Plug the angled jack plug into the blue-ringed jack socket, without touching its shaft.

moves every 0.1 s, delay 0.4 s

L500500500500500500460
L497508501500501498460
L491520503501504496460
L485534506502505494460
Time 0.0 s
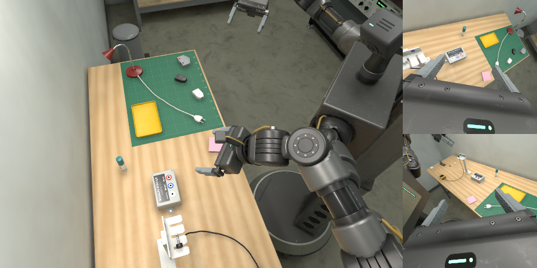C555 R540650482462539416408496540110e621656550 L503657349438568538540486590110e576624270

L481544507502506493460
L481550508502505494464
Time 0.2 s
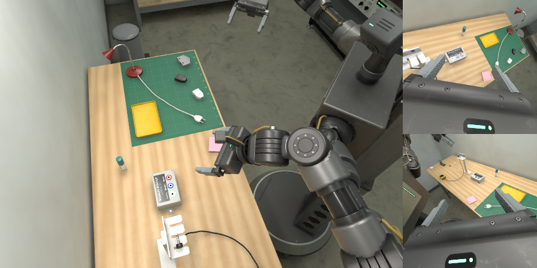C555 R540650482462539416408496540110e621656550 L503657349438568538540486590102e576624270

L483552509503504495500
L486551508503502497500
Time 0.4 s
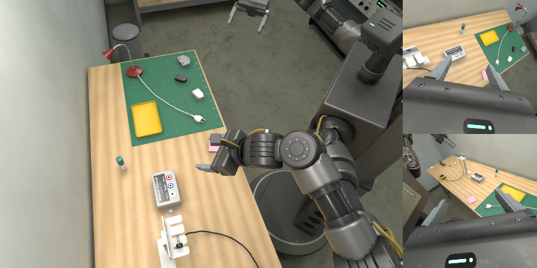C555 R540650482462539416408496540110e621656550 L501661350442570541543483589073e573627270

L487551507503501498500
L488551505504500500500
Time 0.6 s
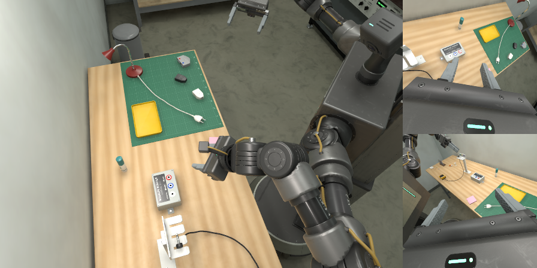C555 R540650482462539416408496540110e621656550 L497671352447572544545480587044e566633269

L488553502504499502500
L490552497504497505500
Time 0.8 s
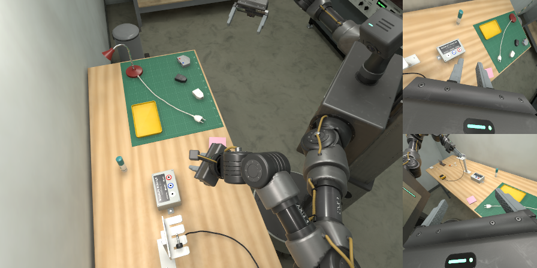C555 R540650482462539416408496540110e621656550 L494682354451573547547476585030e560640268

L492551491505496508500
L496546481505495512500
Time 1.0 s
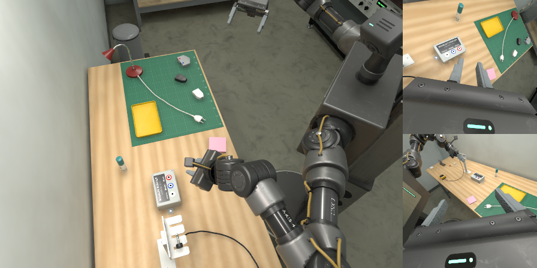C555 R540650482462539416408496540110e621656550 L491692355452573549547474584030e557644268

L499539469505493515500
L504527459504492518500
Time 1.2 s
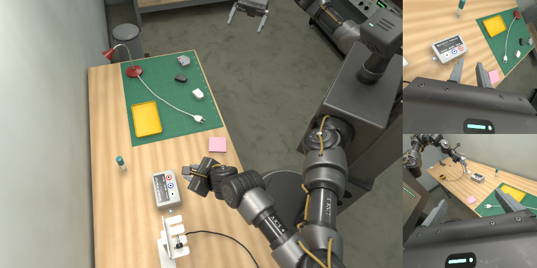C555 R540650482462539416408496540110e621656550 L489703355451571551547472584030e556647268

L507515449503492520500
L510502445503493521500
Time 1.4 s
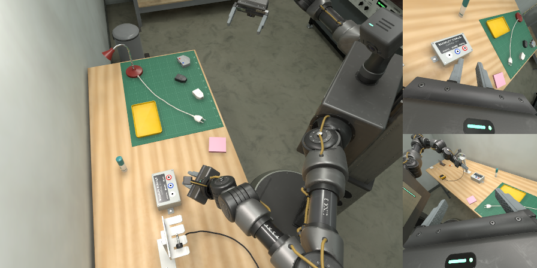C555 R540650482462539416408496540110e621656550 L487713354445566552546472584030e557649267

L512493445502494521500e555513491
L513487446501495520500e556514495
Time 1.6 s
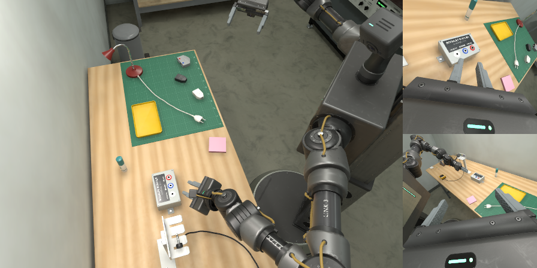C555 R540650482462539416408496540110e621656550 L487721347437558551545474585030e562651265

L513483448501496518500e554510498
L513480448501496517500e551507501
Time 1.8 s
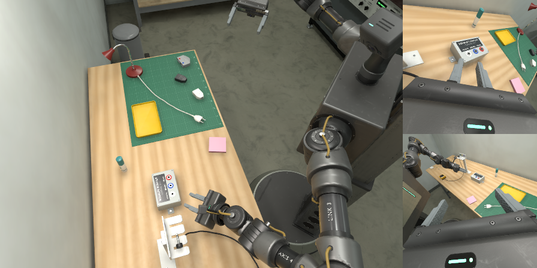C555 R540650482462539416408496540110e621656550 L489723337427548549544479587030e570653263

L513478450501497516500e543507503
L513477451501497515500e539507505
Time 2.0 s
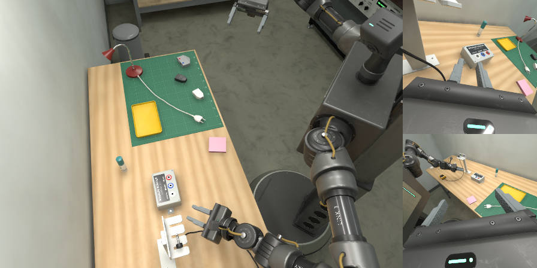C555 R540650482462539416408496540110e621656550 L491721326419536546543484589030e581655261

L512477455500498514500e533509505
L511479461500498512500e528508506
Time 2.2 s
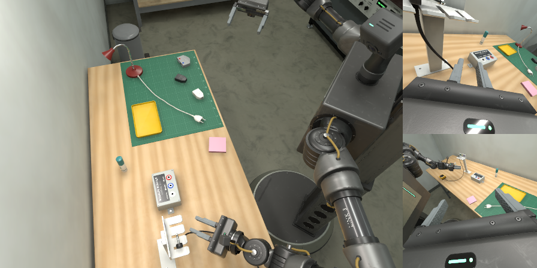C555 R540650482462539416408496540110e621656550 L494718315414525544543489590030e592658261

L508483470500498510500e519508504
L506490480500499506500
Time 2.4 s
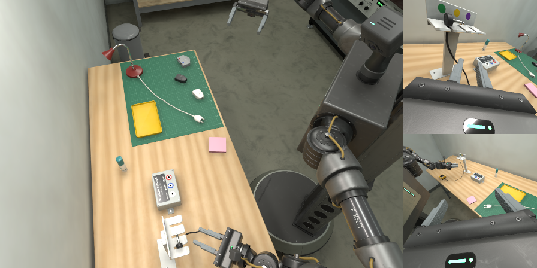C555 R540650482462539416408496540110e621656550 L497713305411515542542493591030e601659261

L502495491
hold
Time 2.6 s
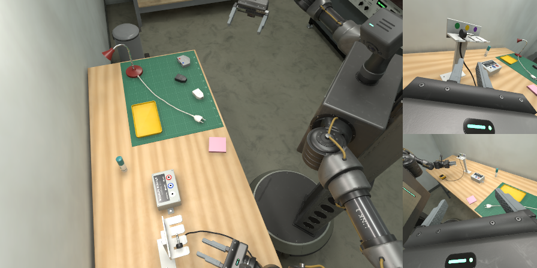C555 R540650482462539416408496540110e621656550 L499708296409507541541497591030e608660262

hold
hold
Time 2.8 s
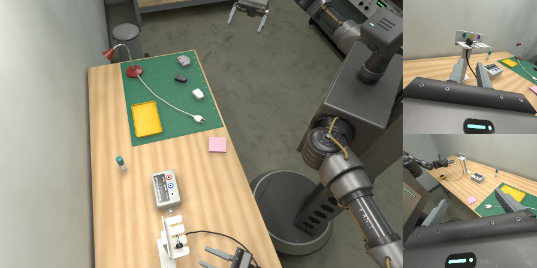C555 R540650482462539416408496540110e621656550 L501705291408501540540500592030e612661263

hold
L490500504500499501494
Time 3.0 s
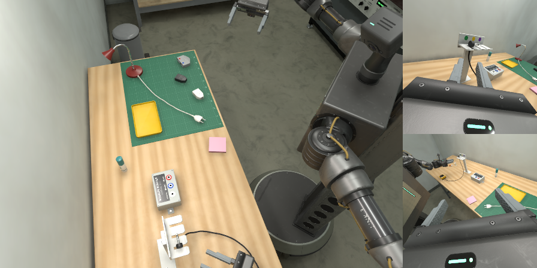C555 R540650482462539416408496540110e621656550 L501705289408500540540500592030e613662264

L479500507
L473500510
L473500510
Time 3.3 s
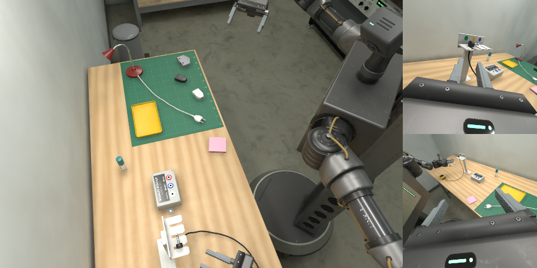C555 R540650482462539416408496540110e621656550 L501705289408501540540500592030e613662264

L476499510
L480499508
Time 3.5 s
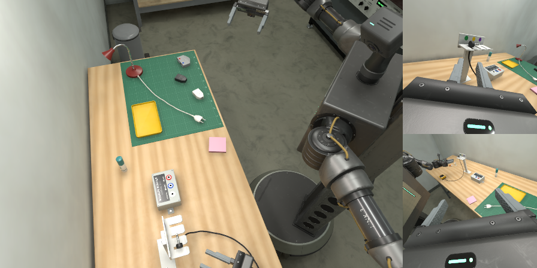C555 R540650482462539416408496540110e621656550 L500705290408500540540500592030e612663263

L483499507
L484499507
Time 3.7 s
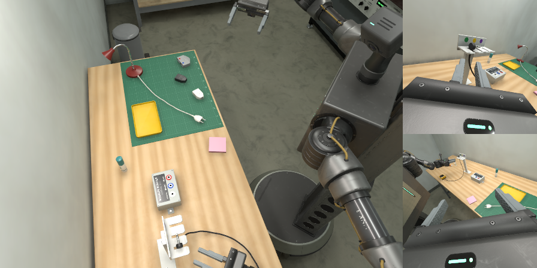C555 R540650482462539416408496540110e621656550 L495705292408500539539501592024e608664262

L490500505
hold
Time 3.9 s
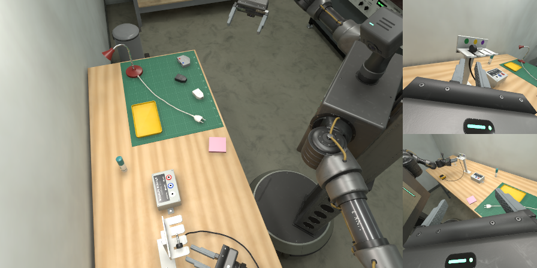C555 R540650482462539416408496540110e621656550 L489705294408500539539500592024e603665262

hold
L501499500501500500476
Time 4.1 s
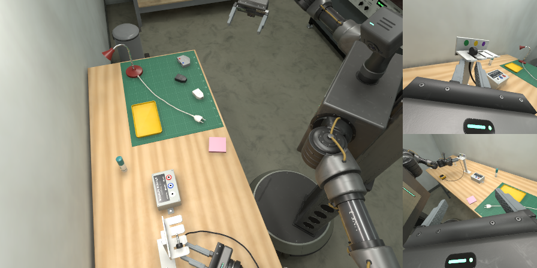C555 R540650482462539416408496540110e621656550 L486705295408500539539501592024e600666261

hold
hold
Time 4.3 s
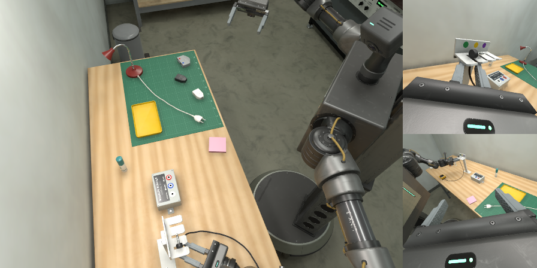C555 R540650482462539416408496540110e621656550 L483705296408500539539500592024e597667261

hold
hold
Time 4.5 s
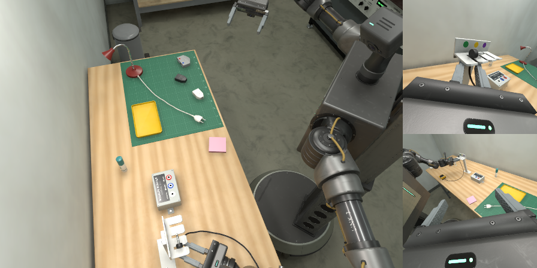C555 R540650482462539416408496540110e621656550 L483705296408500539539500592024e597667261

hold
hold
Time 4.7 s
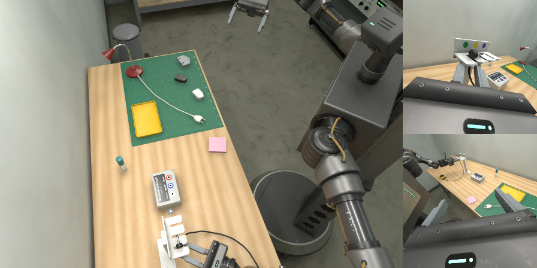C555 R540650482462539416408496540110e621656550 L483704296408499539539500592014e597667261

hold
L505498501
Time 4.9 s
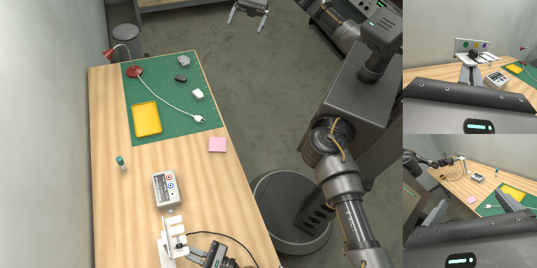C555 R540650482462539416408496540110e621656550 L483705296408499539539500592004e597667261

L510496503
L517495504
L521496506499500500500
L524498511496500501500
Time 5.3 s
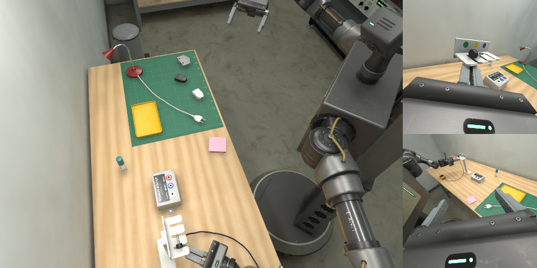C555 R540650482462539416408496540110e621656550 L483705296408499539539500592004e597667261

L523499518491500501500
L512504527482501499500
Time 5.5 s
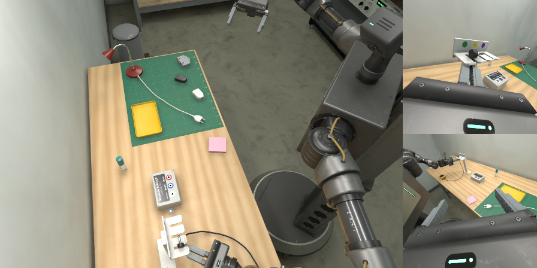C555 R540650482462539416408496540110e621656550 L485704297408500539539500592004e599666261

L496509534475502499500
L484513536471503499500
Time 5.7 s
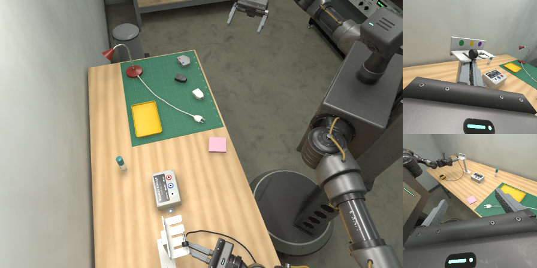C555 R540650482462539416408496540110e621656550 L488704298408501539539500592005e602664261

L481514535470503499500
L482512534469504499500
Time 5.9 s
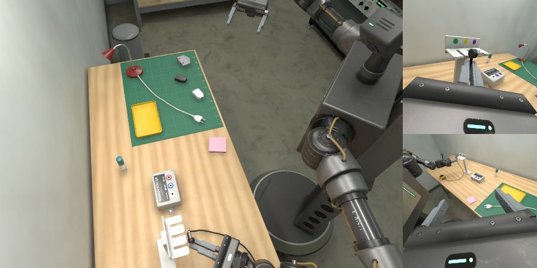C555 R540650482462539416408496540110e621656550 L493704301408502539539505592004e605663262

L483510534469505499500
L483509534470506499500e458496503
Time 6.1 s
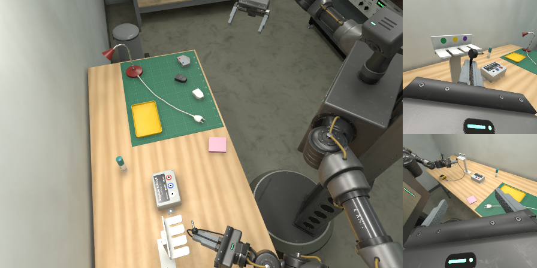C555 R541650482462539416408496540110e621656550 L493705307408508539540520590004e602660261

L481510535471506498500e455497504
L481511534471508498500e454498507
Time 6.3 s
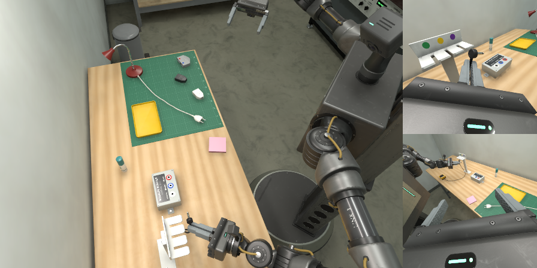C555 R540650482462539416408496540110e621656550 L489708314409517538542538583004e594658261

L481511533471509498500
L481510533471510497500
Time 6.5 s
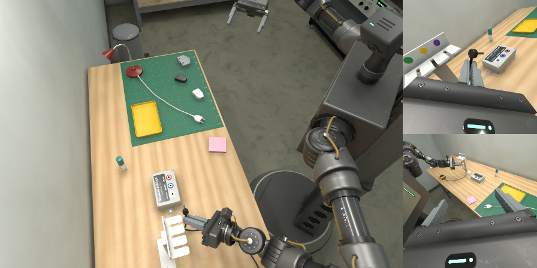C555 R540650482462539416408496540110e621656550 L486710321410526536544555571004e586656261

L481510534472511497500
L481510533473512497500
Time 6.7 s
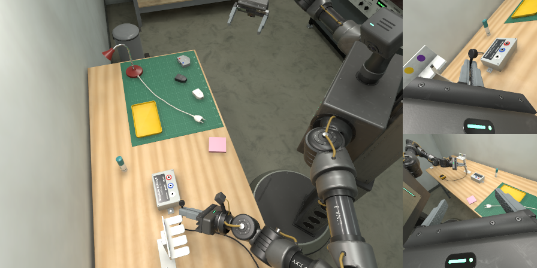C555 R540650482462539416408496540110e621656550 L482712328412534534548567556004e577656262

L481511531474513496500
L483512524478511496500
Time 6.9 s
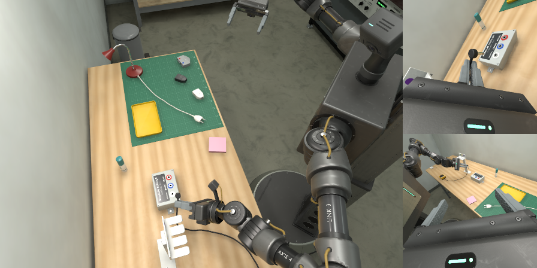C555 R540650482462539416408496540110e621656550 L478715335415542532552577538004e567655263

L487515518483508497500
L494519510490505498500
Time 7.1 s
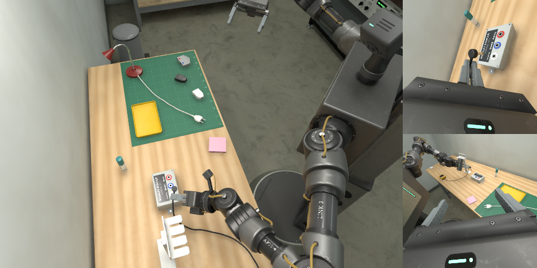C555 R540650482462539416408496540110e621656550 L474716342418549529555581519004e557655266

L499519504496502498500
L501514500
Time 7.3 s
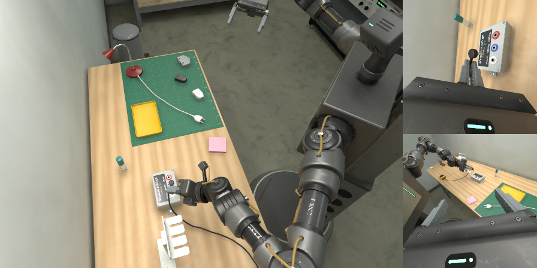C555 R540650482462539416408496540110e621656550 L470719348422556527558582499004e546658271

hold
L500501500
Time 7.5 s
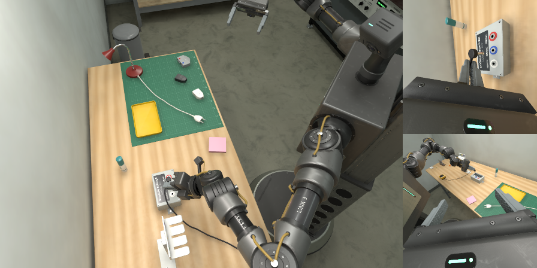C555 R540650482462539416408496540110e621656550 L467722352425561524559579485004e538661275

hold
hold
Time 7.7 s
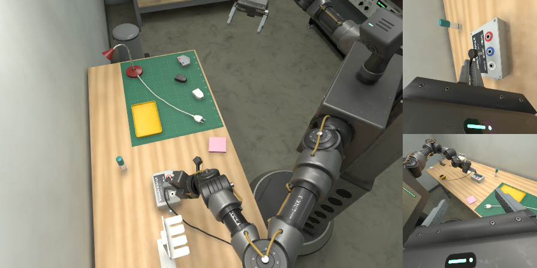C555 R540650482462539416408496540110e621656550 L467726353426563524560578480004e536663277

hold
hold
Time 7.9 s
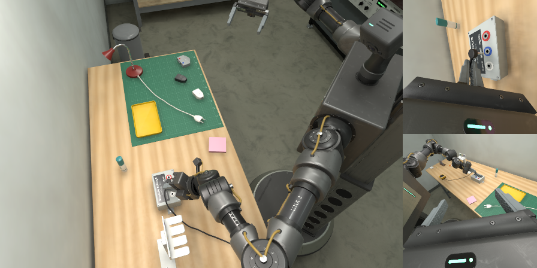C555 R540650482462539416408496540110e621656550 L467727353426563523560577481004e535663277

L501501501501500500500
L502502502502500500500
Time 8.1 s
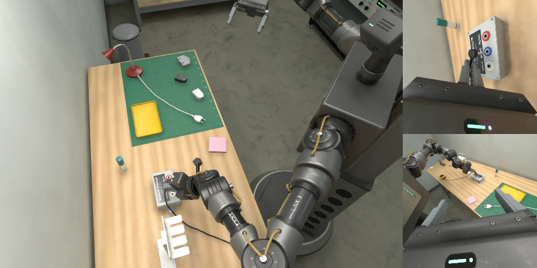C555 R540650482462539416408496540110e621656550 L467727353426563523560577481004e535663277

L502503502503500499500
L502504502503500499500
L501505501
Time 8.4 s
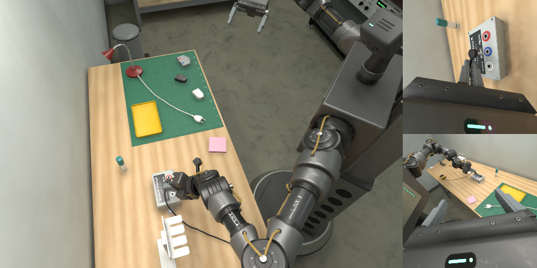C555 R540650482462539416408496540110e621656550 L467727353426563524560577481004e535663277

L501506500
L501507500
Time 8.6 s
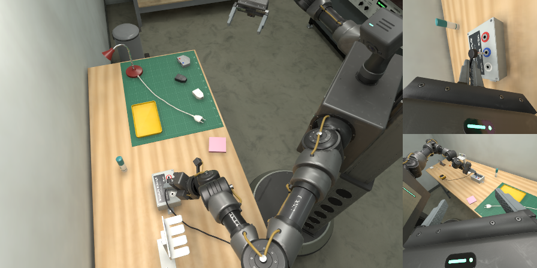C555 R540650482462539416408496540110e621656550 L467728354426563525560578482004e536663277

L501507500
L501507500
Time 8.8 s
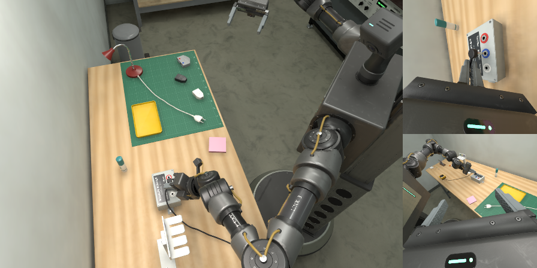C555 R540650482462539416408496540110e621656550 L468729354427563526561577484004e536663277

L500506500
hold
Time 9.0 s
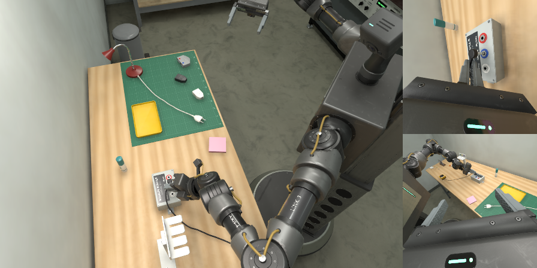C555 R540650482462539416408496540110e621656550 L468730354427563526561577484004e536663277

hold
hold
